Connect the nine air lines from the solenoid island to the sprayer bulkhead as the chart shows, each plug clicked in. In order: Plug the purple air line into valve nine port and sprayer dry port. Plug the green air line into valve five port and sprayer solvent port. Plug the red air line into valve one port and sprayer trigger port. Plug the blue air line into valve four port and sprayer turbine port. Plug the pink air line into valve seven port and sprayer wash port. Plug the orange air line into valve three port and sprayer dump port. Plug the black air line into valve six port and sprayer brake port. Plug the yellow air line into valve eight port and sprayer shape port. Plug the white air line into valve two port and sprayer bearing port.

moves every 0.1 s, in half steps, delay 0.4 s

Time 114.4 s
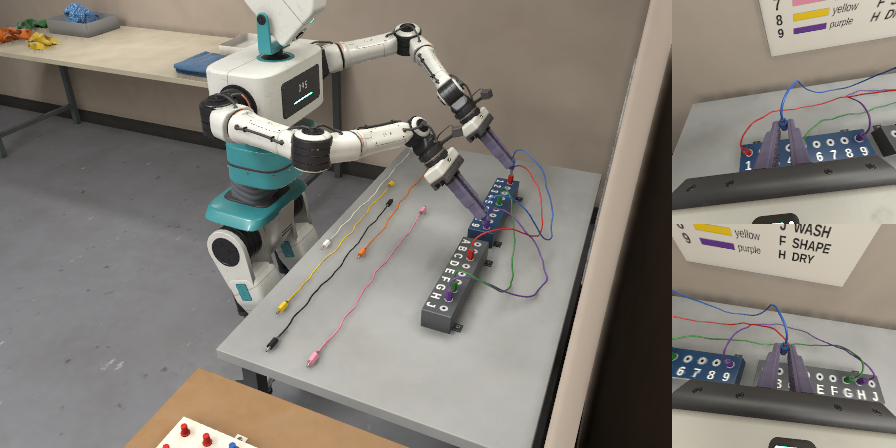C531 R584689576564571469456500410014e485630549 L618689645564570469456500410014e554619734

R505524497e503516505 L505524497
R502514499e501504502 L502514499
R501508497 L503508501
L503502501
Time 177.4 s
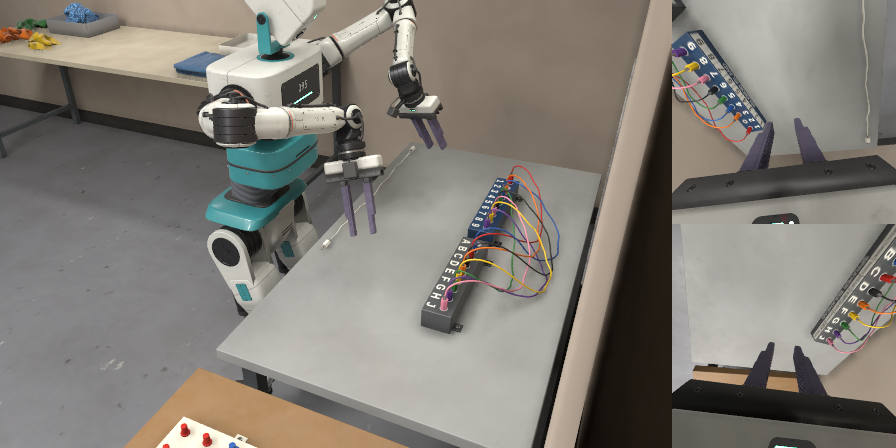C531 R511681549512587452598482492035e450604532 L573681673545587520434518573038e547593729

R487494500492488511500 L496494515513512500500
R494496501495492507500 L499496512509508500500
R496498500497496504500 L499498507504504500500
R496498500499498503500 L497498504502502499500
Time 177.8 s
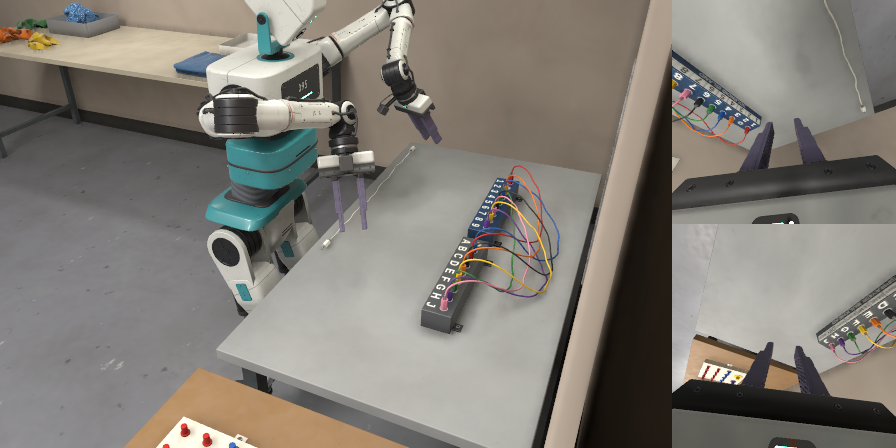C531 R507679548510583446599495510039e451601533 L571679679549584525447505585038e546592730

L498500501
hold
hold
B497500500
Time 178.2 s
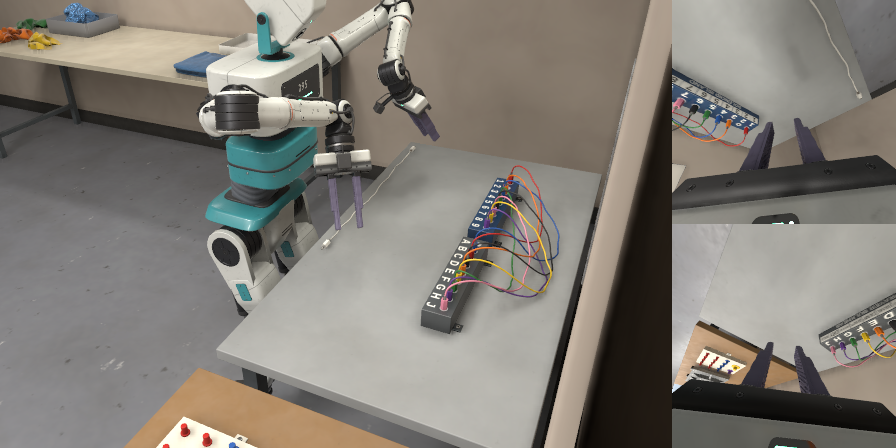C531 R505678548509582443599500515039e451600533 L570678681550582527452501587038e546592730

B488500500
B481500500
R496498502 L496498502500500500500 B484500500
hold
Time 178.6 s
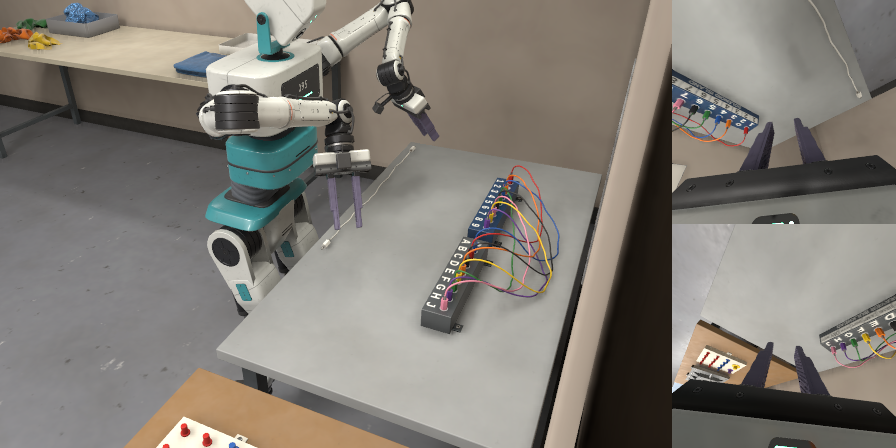C531 R504678549508582443599501515039e451600533 L570678681550582527452500588038e545592730

R505504497500500500500
L504502498
hold
hold
